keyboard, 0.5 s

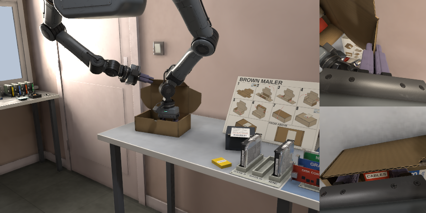R 35 488 1424, 5 100 -2, -87 5 49, 57. L -56 255 1573, 91 35 20, 24 -86 45, 7. Base. Camera 1307, -1 25 97, 100 3 0

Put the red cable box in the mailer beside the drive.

R> f2 x2 L> a3 f17 s5 i17 l9
